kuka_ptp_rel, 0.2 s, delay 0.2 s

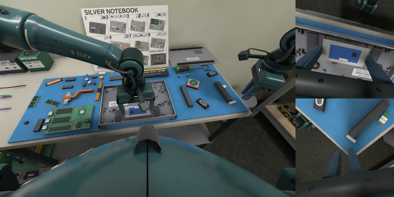R joints 99 77 -99 111 -88 90 -32, 398 -372 99, 0 0 -100, 92 -39 0, 17. L joints 106 20 -113 114 -83 68 -83, 363 40 51, 0 0 -100, -14 99 0, 99. Torso joints 370. Base. Head 0 52. Camera 105 0 442, 62 0 -78, 0 -100 0

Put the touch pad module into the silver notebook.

L: PTP_REL {A1 -0.69, A2 -0.18, A3 -0.52, A4 -0.24, A5 -0.83, A6 -0.50, A7 0.16}
L: GRIP(86.9)
